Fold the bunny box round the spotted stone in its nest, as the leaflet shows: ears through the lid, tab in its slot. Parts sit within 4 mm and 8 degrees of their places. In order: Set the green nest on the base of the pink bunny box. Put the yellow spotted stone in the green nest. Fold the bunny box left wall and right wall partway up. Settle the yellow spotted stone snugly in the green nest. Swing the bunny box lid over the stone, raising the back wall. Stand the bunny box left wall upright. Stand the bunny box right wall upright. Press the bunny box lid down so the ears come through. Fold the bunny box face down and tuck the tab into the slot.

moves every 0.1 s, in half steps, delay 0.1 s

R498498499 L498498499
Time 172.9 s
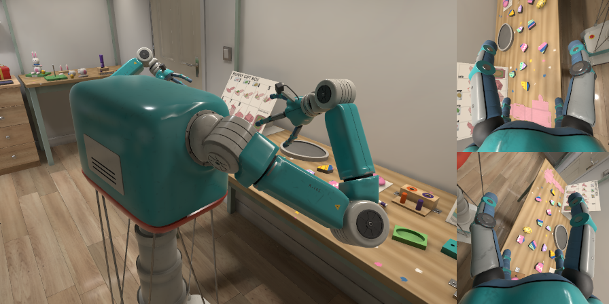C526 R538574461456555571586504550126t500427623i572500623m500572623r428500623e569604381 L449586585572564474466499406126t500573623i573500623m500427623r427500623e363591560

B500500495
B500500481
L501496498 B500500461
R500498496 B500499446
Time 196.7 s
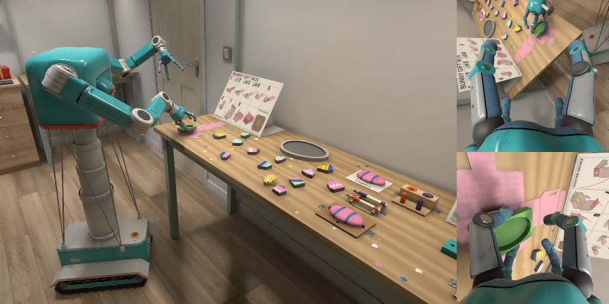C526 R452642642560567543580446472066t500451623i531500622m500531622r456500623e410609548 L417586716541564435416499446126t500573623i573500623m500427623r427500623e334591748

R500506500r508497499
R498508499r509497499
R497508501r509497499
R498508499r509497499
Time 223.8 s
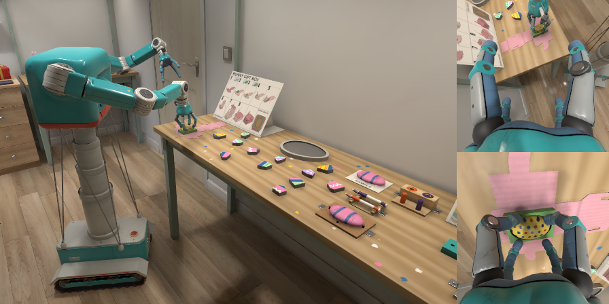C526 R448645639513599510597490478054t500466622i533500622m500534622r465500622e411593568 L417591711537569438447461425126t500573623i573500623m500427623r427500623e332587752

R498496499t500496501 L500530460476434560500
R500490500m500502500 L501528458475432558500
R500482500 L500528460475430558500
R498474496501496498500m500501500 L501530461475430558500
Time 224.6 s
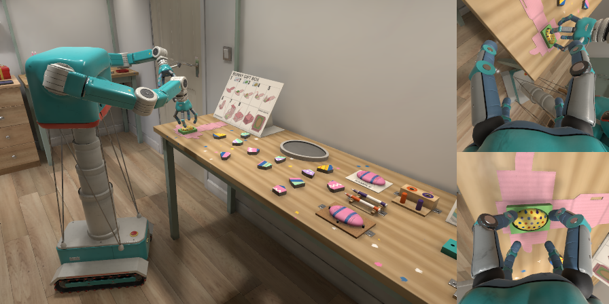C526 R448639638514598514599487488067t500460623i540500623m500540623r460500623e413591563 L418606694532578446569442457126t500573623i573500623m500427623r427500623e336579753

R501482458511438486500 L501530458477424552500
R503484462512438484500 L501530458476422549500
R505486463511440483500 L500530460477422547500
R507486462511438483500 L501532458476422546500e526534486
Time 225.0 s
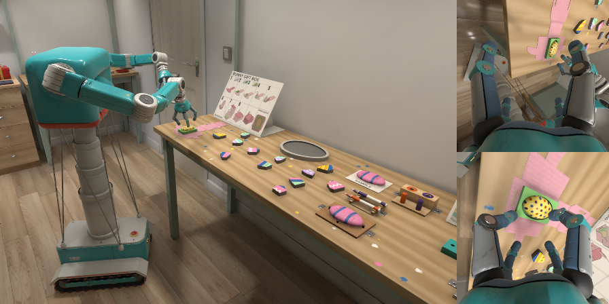C526 R448635629516594529592475530067t500460623i540500623m500540623r460500623e417594546 L418613685530581449595472513126t500573623i573500623m500427623r427500623e342581751

R508488465512438484500 L501532458476422546500
R510492466512438484500 L499532457475420543500
R511494464512438484500 L499532457473418542500
R513494465512438484500 L501532458472420541500
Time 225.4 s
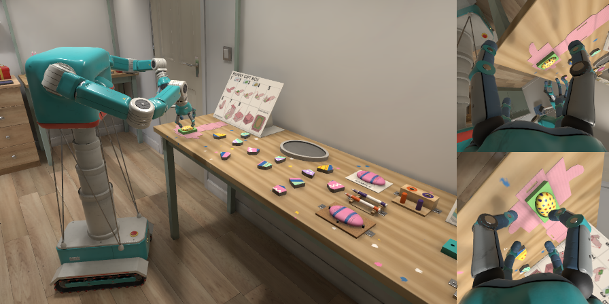C526 R450633622510590543565461565067t500460623i540500623m500540623r460500623e417594533 L419621676532582452574510566126t500573623i573500623m500427623r427500623e348588748

R515496469511438483500 L501532458472420541500
R519498470511438483500 L501532458471420538500
R519500470512436484500 L499532457469420537500
R519502470512436484500 L499528461471428534500
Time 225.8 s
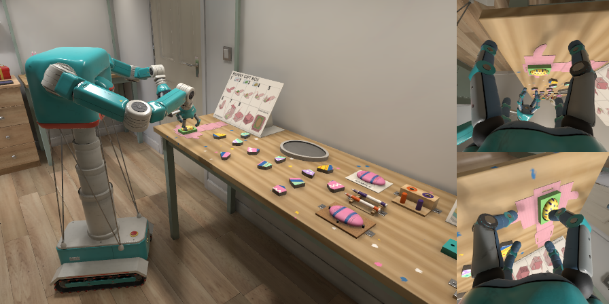C526 R454633615498585553525449582067t500460623i540500623m500540623r460500623e416594526 L420628667535582454518542589126t500573623i573500623m500427623r427500623e352599742

R522502473511438483500 L499520471477444526500
R521502478510444485500 L499512483486466515500
R515502484509456486500 L498504492493486507500
R506500490505472492500
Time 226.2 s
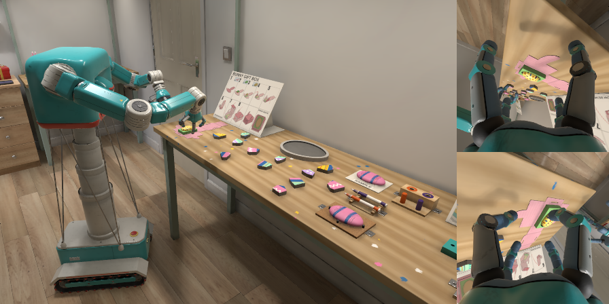C526 R458634609482581555482442579067t500460623i540500623m500540623r460500623e416594528 L420633660538581455473556578126t500573623i573500623m500427623r427500623e352609736

R503498495
L499496502
R497498501
hold
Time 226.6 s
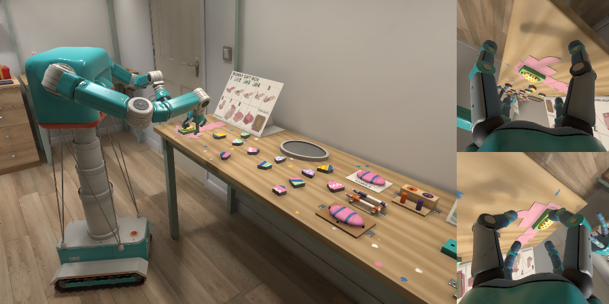C526 R460634608478581555470441575067t500460623i540500623m500540623r460500623e417593530 L420634660537581455471556577126t500573623i573500623m500427623r427500623e353610736

hold
hold
hold
L498496499
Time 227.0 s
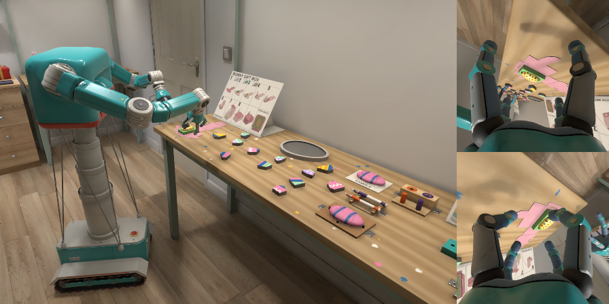C526 R459634608478581555470441575067t500460623i540500623m500540623r460500623e417593530 L420634660537581455471556577126t500573623i573500623m500427623r427500623e353610736

hold
L496496500
hold
hold
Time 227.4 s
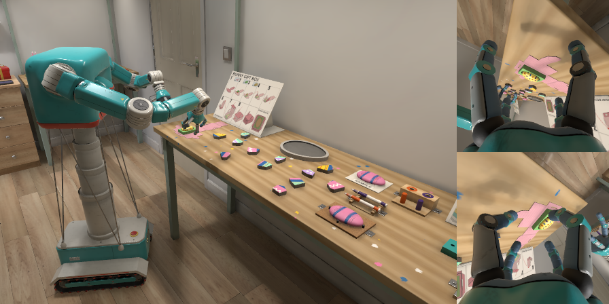C526 R459634608478581555470441575067t500460623i540500623m500540623r460500623e417593530 L420633660537581455471556577126t500573623i573500623m500427623r427500623e353609736

L500496500t500499500
Lt500485506i493500503m500507503r507500503
Lt500457509i477500508m500523508r523500508
Lt500433501i458500508m500542508r542500508
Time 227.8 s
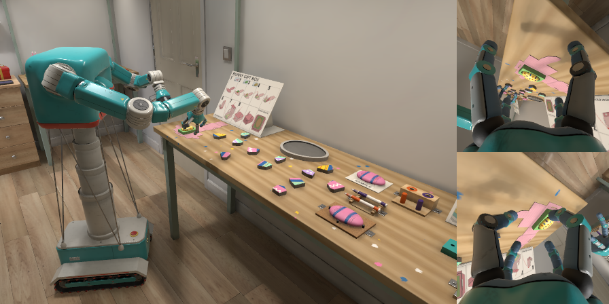C526 R459634608478581555470441575067t500460623i540500623m500540623r460500623e417593530 L420633660537581455471556577126t500569625i572500624m500428624r428500624e353609736

Lt500421482i457500505m500543505r543500505
Li463500501m500537501r537500501
Lt500471484
Lt500491494i492500499m500508499r508500499
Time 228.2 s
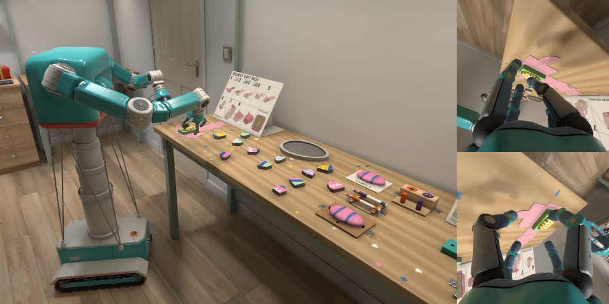C526 R459634608478581555470441575067t500460623i540500623m500540623r460500623e417593530 L420633660537581455471556577003t500487618i529500632m500471632r471500632e353609736

Lt500497498i494500497m500511496r507500496
Lt500504503i495500488m500509487r505500488
Lt500514508i495500472m500508471r505500472
Lt500516507i502500465m500504464r497500465
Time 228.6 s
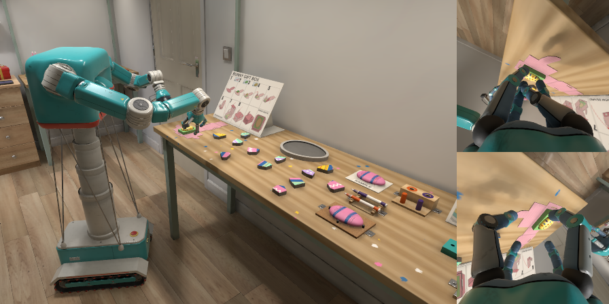C526 R459634608478581555470441575067t500460623i540500623m500540623r460500623e417593530 L420633660537581455471556577000t500482615i515500628m500479629r485500627e353609736

Lt500520510i507500473m500502468r493500473
Lt500513506i506500487m500503478r493500487
Lt500506502i504500497m500497493r496500498
Li503500497m500498497r497500498
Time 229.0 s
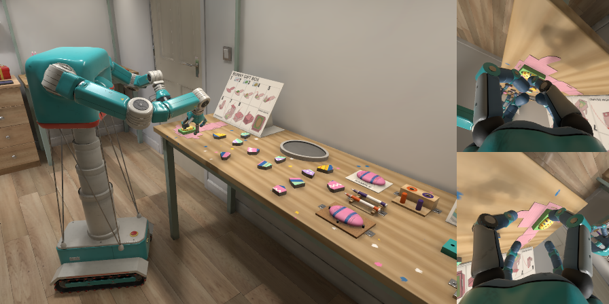C526 R459634608478581555470441575067t500460623i540500623m500540623r460500623e417593530 L420633660537581455471556577004t500499623i516500594m500482594r483500593e353609736

Rr499500501 Lt500501500m500500499
Rt500509502i497500502m500497502r502500503 Lt500499500m500500499
Rt500528503i491500505m500490505r510500506 Lt500499500
Rt500545497i482500507m500485507r516500506
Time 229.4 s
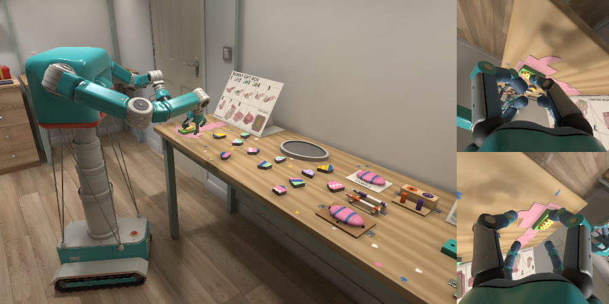C526 R459634608478581555470441575065t500461624i540500624m500540624r459500624e417593530 L420633660537581455471556577007t500501623i519500591m500480591r481500591e353609736

Rt500554485i481500505m500480505r520500505
hold
Ri491500500m500489500
Rt500502498i495500500m500498500r503500500
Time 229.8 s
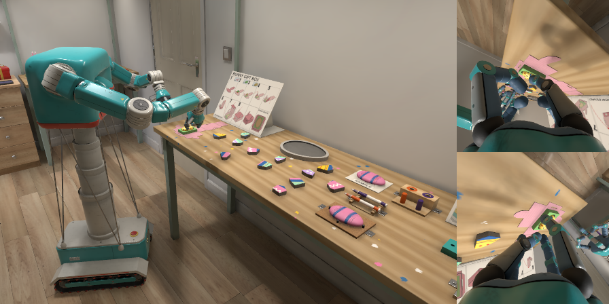C526 R459634608478581555470441575000t500516616i524500631m500524631r475500631e417593530 L420633660537581455471556577006t500500623i519500591m500480591r480500591e353609736

Rt500498501i494500497m500495497r504500497
Rt500493505i493500488m500492487r507500488
Rt500487507i495500472m500493471r506500472
Rt500486507i504500466m500498466r497500465
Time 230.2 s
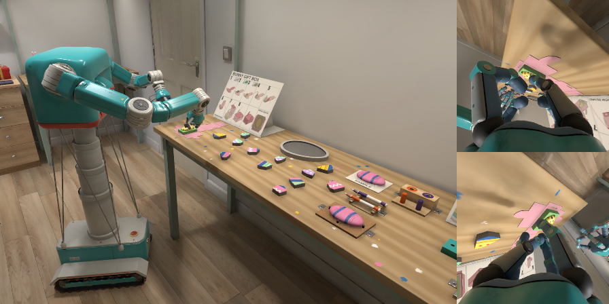C526 R459634608478581555470441575000t500516616i514500627m500520628r485500628e417593530 L420633660537581455471556577006t500500623i519500591m500480591r480500591e353609736

Rt500488506i509500473m500498469r493500475
Rt500494503i507500485
Rt500496501m500503493r495500497
Rt500496501i502500498m500502497r497500497
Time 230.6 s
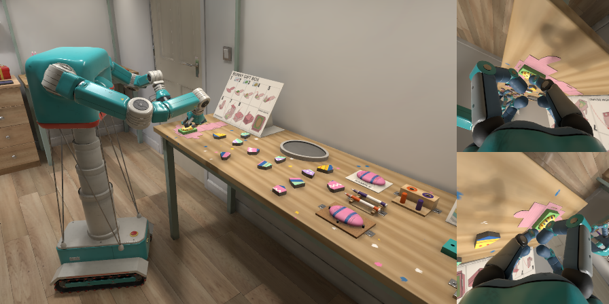C526 R459634608478581555470441575001t500504623i517500593m500518594r484500594e417593530 L420633660537581455471556577006t500500623i519500591m500480591r480500591e353609736

R497500501m500501499r498500497 L499502497
R493518507495500497500 L506518490505500503500
R488538516489500495500 L515538481510502506500
R484560525483500494500 L523558472514504511500
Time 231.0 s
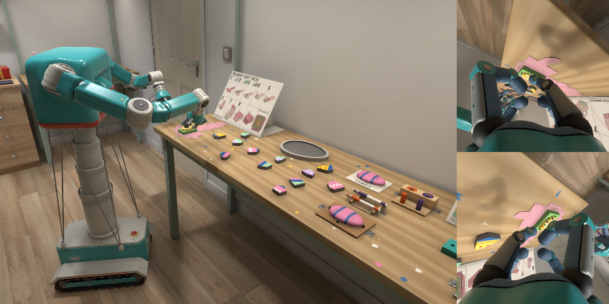C526 R459636608479582554470443576006t500500623i519500591m500519591r481500591e417594531 L420635659537582456471555578006t500500623i519500591m500480591r480500591e354610734

R482572529481502493500 L526570467516504512500
R483556523487500494500 L519554474512504507500
R489534514493500496500e498504515 L510534485507502504500
R493516507497500498500 L504518493
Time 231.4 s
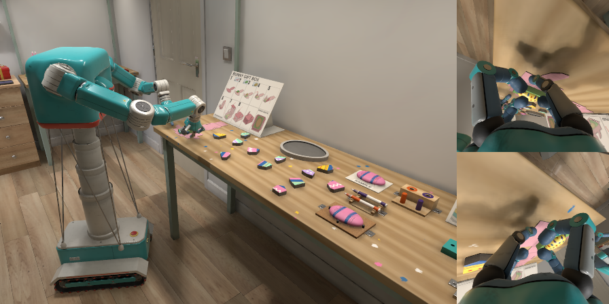C526 R456650614483588544468453582006t500500623i519500591m500519591r481500591e415597537 L425648653529588463469545584006t500500623i519500591m500480591r480500591e362615726

R496506502 L502508497
hold
R497502501
hold
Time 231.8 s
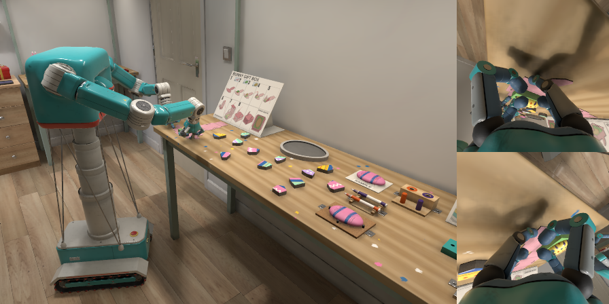C526 R455652614484589543468454583004t500502622i519500591m500519591r481500591e415597538 L426651652528589464469544584005t500499623i519500591m500480591r480500591e363615724

Rt500496502 Lt500501500
L497498501
Rt500495502 L497500501t500502501
Rt500495503
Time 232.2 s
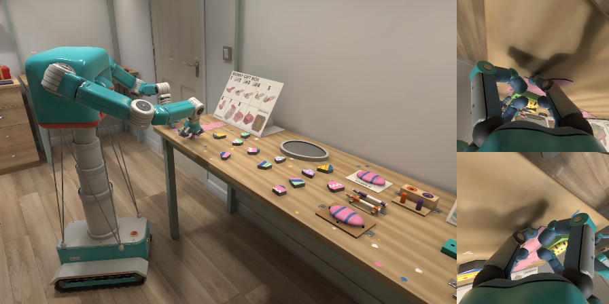C526 R455652615484589543468454583003t500502622i519500591m500519591r481500591e415597538 L426651652528589464469544584005t500499623i519500591m500480591r480500591e363616724

Rt500494503 L498502499
hold
Rt500494503 L498502499
Rt500494504 Lt500503502
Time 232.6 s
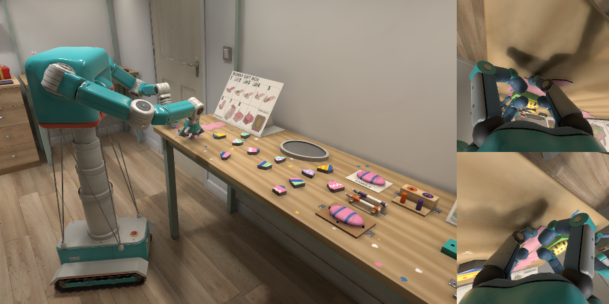C526 R455652615484589543468454583004t500502622i519500591m500519591r481500591e415597538 L426652652528589464469544584004t500498622i519500591m500480591r480500591e362616724

Lt500504502
Rt500493504
Lt500505503
R496500500 L503498495
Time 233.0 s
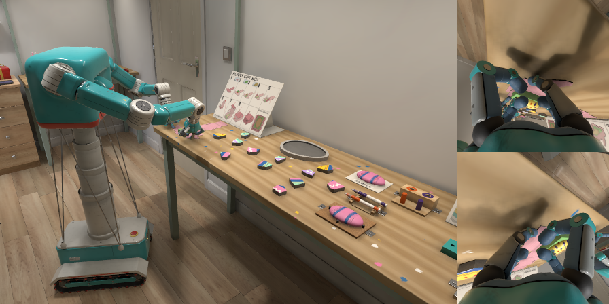C526 R455652615484589543468454583004t500502622i519500591m500519591r481500591e415597538 L426652652528589464469544584004t500498622i519500591m500480591r480500591e362616724

R493498500t500492504 L505494492
R491498504 L506496490t500505503
R491500506 L505498489
R491500506 L503500492
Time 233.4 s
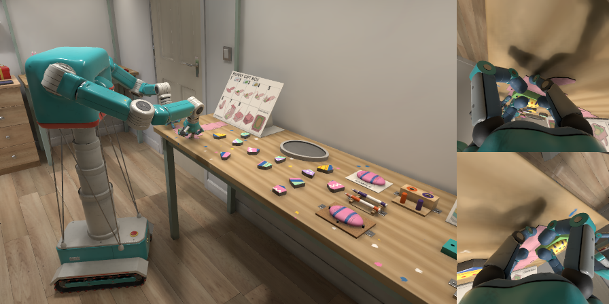C526 R454651615484589543468454583007t500499624i519500591m500519591r481500591e415597538 L427651651528589464469544584006t500500624i519500591m500480591r480500591e364616723

R494502506 L504500493
Rt500496502 Lt500503501
Rt500497501 L503502495
Rt500498501 Lt500501500
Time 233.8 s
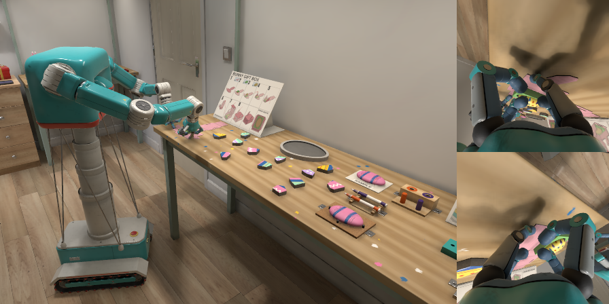C526 R454651616484589543468455583009t500497625i519500591m500519591r481500591e416597538 L427651650528589464469544584008t500502625i519500591m500480591r480500591e365616722

hold
Rt500499501 Lt500499500
hold
Rt500500501
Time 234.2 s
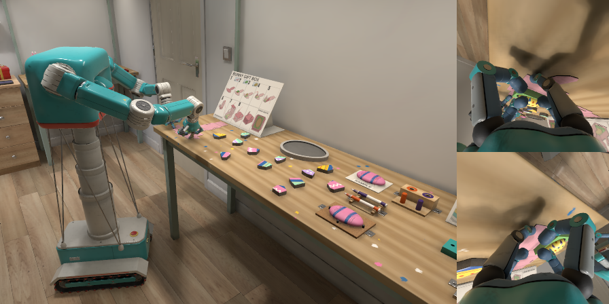C526 R454651616484589542468455583008t500498624i519500591m500519591r481500591e416597538 L427651650528589465469543584008t500502624i519500591m500480591r480500591e365616722

R495500504 L502498497
R495496504t500501500 L503496495t500499499e506494502
R495494504t500499500 L502492497t500498499
R495492504 L502488497
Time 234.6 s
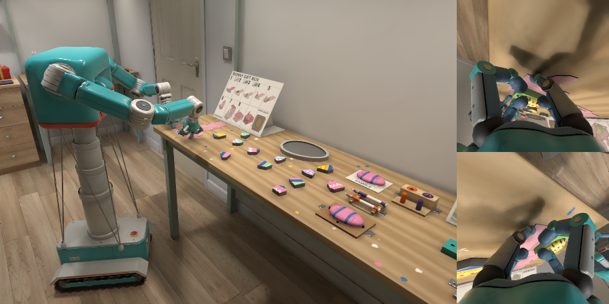C526 R454651616484589542468455583008t500497625i519500591m500519591r481500591e416597538 L427651650528589465469543585009t500503625i519500591m500480591r480500591e365615723

R494488501t500501499 L500486496t500496498
R496486500t500503498 L500486496t500495498
R497486501t500505497 L499486497t500495497
R498486503t500506497 L501484498t500495497
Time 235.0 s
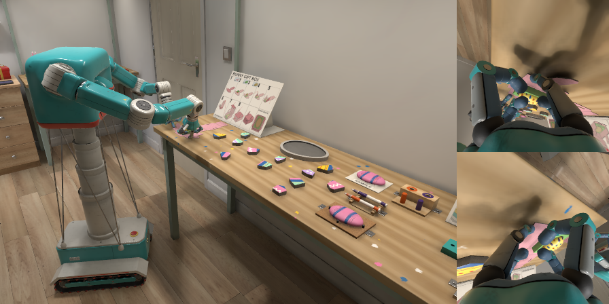C526 R453649616484589542468455583011t500495626i519500591m500519591r481500591e416596537 L427649650528589465469543584008t500502625i519500591m500480591r480500591e366614723

R497484505t500506497 L503484495t500495497
R494482506t500506497 L504482493
R492482509t500507496 L505480489
R491482511t500507496 L505480489
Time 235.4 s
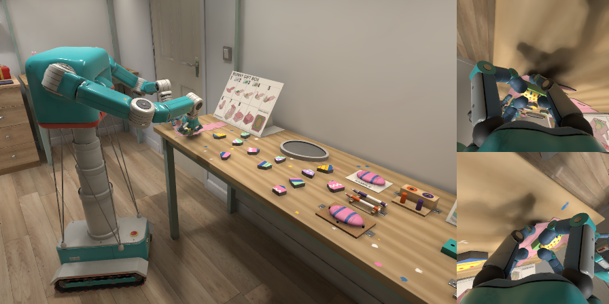C526 R453647616484589542468455583009t500497625i519500591m500519591r481500591e416595537 L428646650528589465469543585007t500501624i519500591m500480591r480500591e367613723

R490482512t500507496 L506482487
R490486512 L506484487t500496498
R491488511 L506488487
R495490508t500501500 L505490492t500499500e505510484
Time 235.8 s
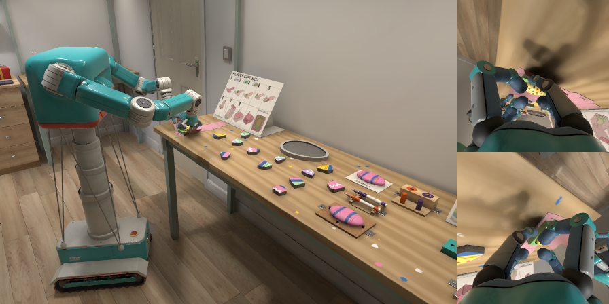C526 R452643618484589542468455583003t500502622i519500591m500519591r481500591e417594537 L429643648528589464469544584004t500498622i519500591m500480591r480500591e369612722

R499490502t500497502 L500490500t500503501e496514488
R502492494t500496502 L492492509498500499500t500503502e487514499
R506492487503502502500 L483494520493500493500e465514518
R511494483508506503500 L477498528486500489500
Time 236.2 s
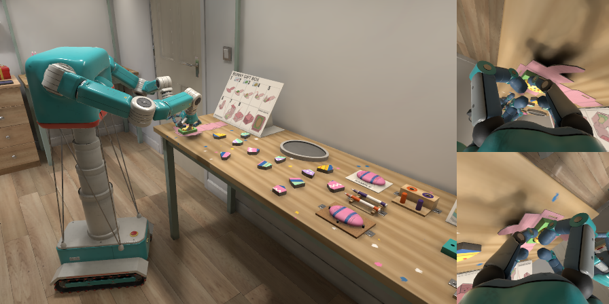C526 R452642619484589543468454583004t500502622i519500591m500519591r481500591e417594538 L429642648528589464469544584005t500499623i519500591m500480591r480500591e369615720

R514500478512512503500 L478502527484500488500
R516504475518516505500 L482504522486500489500
R514504478517514506500 L490502512
R510502485512510503500 L495498504497500498500
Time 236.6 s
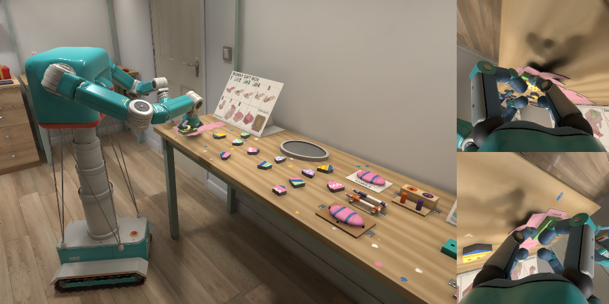C526 R455642614485584552475446581006t500500623i519500591m500519591r481500591e415597532 L425642653535582455473555579006t500500623i519500591m500480591r480500591e357617726

R504500493
R499498497502502501500
L500498500
R498498499
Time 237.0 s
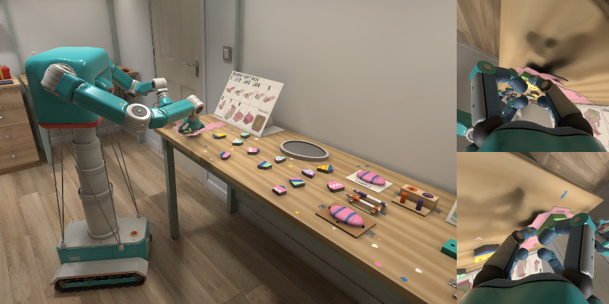C526 R456643613486581557480441578006t500500623i519500591m500519591r481500591e414599529 L425642654536581454474556578006t500500623i519500591m500480591r480500591e355618727

L497498501
R504500493503506499500 L492498509498500496500
R509502486507514500500 L487500520496500495500
R515502481512524500500 L480504532492500495500
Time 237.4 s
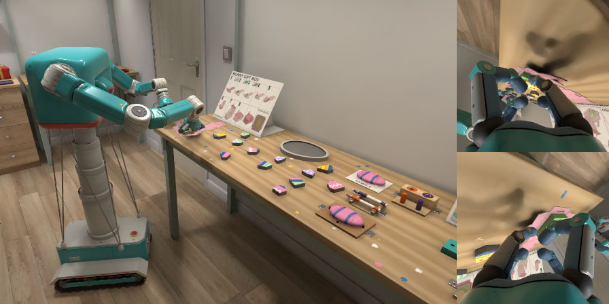C526 R457643612487580558482440578006t500500623i519500591m500519591r481500591e414599528 L425642654537580453474557578006t500500623i519500591m500480591r480500591e354618728

R519506477513532501500 L476506542488498493500
R524512484512536500500 L487512544491498492500
R524518496509536501500 L501518539493500493500
R526524507507534500500 L519524533493500496500
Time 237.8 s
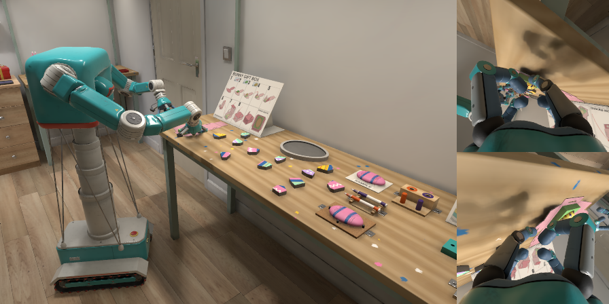C526 R461645608500575566499434575006t500500623i519500591m500519591r481500591e410604522 L421644662541575449477563574006t500500623i519500591m500480591r480500591e342617733

R524526518506532499500 L529526525495500497500
R510520525506524499500 L530520505496500495500
R496510526506514499500 L526512488
R487502520 L519504477497500498500
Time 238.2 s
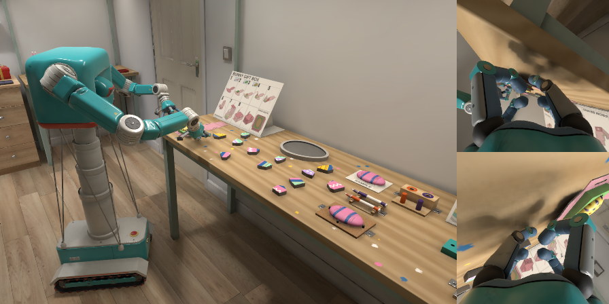C526 R466650612515572568516430570006t500500623i519500591m500519591r481500591e408608523 L427650667544571445479567571006t500500623i519500591m500480591r480500591e341618733

R484498518503502499500e499502502 L513498468
R483492515503500499500 L510492466498500499500
R484486514504500498500 L510484466498500496500
R481472514507500497500 L511472471496500495500e517502492
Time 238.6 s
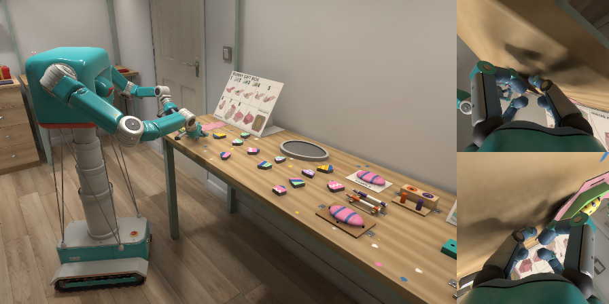C526 R464651616517570569517428568006t500500623i519500591m500519591r481500591e407609524 L430650661544570444480569570006t500500623i519500591m500480591r480500591e345621729

R480460516508500498500 L511458476493500496500e519496496
R480454520511500498500 L514454474492500495500e519498493
R477456528511500498500 L519456470491500492500t500499499
R474466533511500498500 L524464466489500491500
